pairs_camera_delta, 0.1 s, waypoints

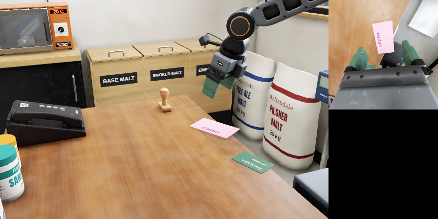R 151 -63 895, -24 80 55, 64 -30 71, 85. Camera 419, -2 -92 -39

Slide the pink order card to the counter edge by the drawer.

position x=+0 y=+0 z=+0 rotation rx=+0.3 ry=+0.1 rz=+0.1 grip=+9
